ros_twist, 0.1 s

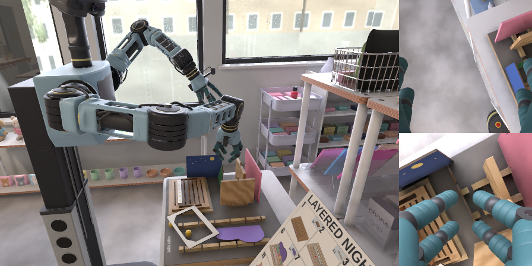R 533 -48 175, 2 28 -96, 90 -43 -11, 14, tips 19 -15 131, 19 15 131, -19 15 131, -19 -15 131. L 512 156 325, 57 -11 -82, -35 -93 -12, 112, tips 19 66 131, 19 -66 131, -19 -66 131, -19 66 131. Base. Camera 352 -891 637, 8 92 -39, 99 -10 -2

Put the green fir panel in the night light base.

right_twist: {linear: {x: -0.013, y: 0.079, z: -0.119}, angular: {x: 0.17, y: -0.34, z: 0.82}}
right_gripper: {position: 0.014}
right_thumb: {thumb_x: 0.000, thumb_y: 0.000, thumb_z: 0.000}
right_index: {index_x: 0.000, index_y: 0.000, index_z: 0.000}
right_middle: {middle_x: 0.000, middle_y: 0.000, middle_z: 0.000}
right_ring: {ring_x: 0.000, ring_y: 0.000, ring_z: 0.000}
left_twist: {linear: {x: 0.000, y: 0.000, z: 0.000}, angular: {x: 0.00, y: 0.00, z: 0.00}}
left_gripper: {position: 0.112}
left_thumb: {thumb_x: 0.000, thumb_y: 0.000, thumb_z: 0.000}
left_index: {index_x: 0.000, index_y: 0.000, index_z: 0.000}
left_middle: {middle_x: 0.000, middle_y: 0.000, middle_z: 0.000}
left_ring: {ring_x: 0.000, ring_y: 0.000, ring_z: 0.000}
cmd_vel: {linear: {x: 0.000, y: 0.000}, angular: {z: 0.00}}
